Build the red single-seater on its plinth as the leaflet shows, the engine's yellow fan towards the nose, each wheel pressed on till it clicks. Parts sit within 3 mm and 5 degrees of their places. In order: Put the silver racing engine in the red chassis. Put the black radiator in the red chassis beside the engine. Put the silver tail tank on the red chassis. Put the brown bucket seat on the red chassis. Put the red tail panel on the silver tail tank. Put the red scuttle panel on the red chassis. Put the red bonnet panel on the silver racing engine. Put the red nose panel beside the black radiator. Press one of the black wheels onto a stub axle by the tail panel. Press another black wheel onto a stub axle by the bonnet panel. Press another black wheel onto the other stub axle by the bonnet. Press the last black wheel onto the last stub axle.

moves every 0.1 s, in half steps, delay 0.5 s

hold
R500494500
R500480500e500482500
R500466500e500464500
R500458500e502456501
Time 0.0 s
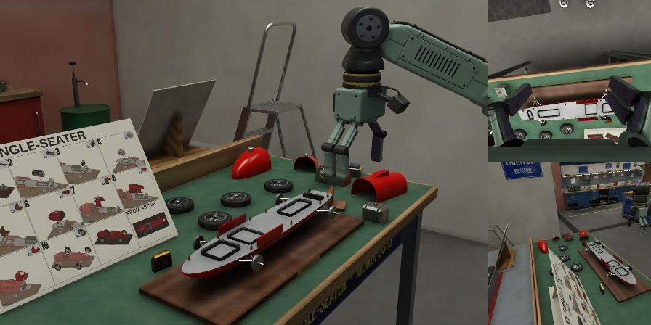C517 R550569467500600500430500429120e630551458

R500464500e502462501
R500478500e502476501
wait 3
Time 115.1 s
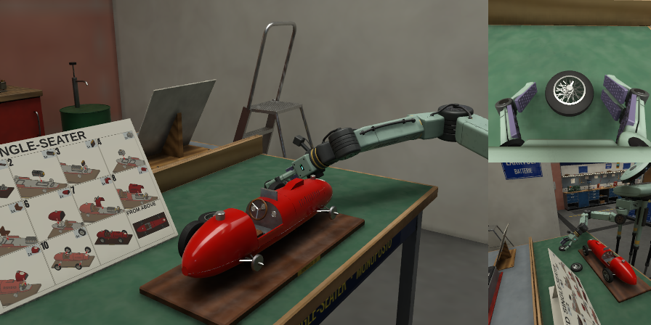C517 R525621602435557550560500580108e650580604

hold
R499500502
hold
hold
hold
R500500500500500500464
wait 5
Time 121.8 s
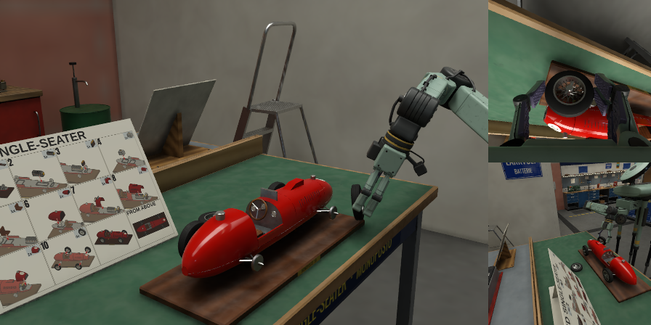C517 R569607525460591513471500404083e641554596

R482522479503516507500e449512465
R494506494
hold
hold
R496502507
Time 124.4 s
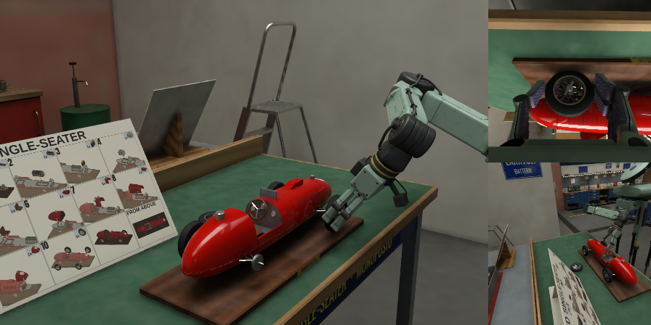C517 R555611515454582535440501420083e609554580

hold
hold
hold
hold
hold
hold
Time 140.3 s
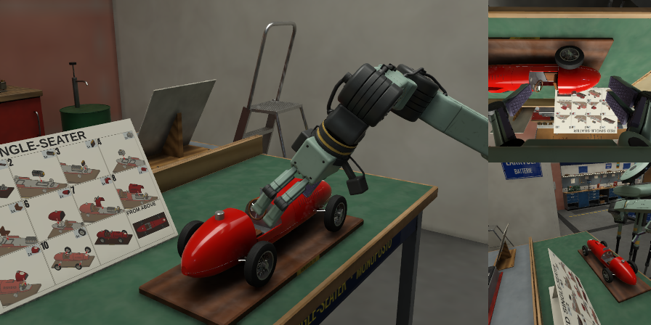C517 R517580451454582535440500420120e584542510

hold
hold
hold
hold
hold
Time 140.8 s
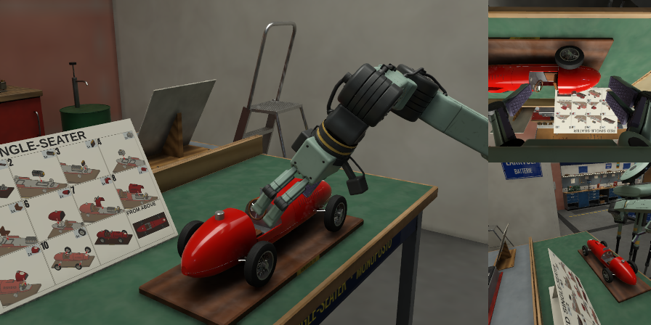C517 R517580451454582535440500420120e584542510

done
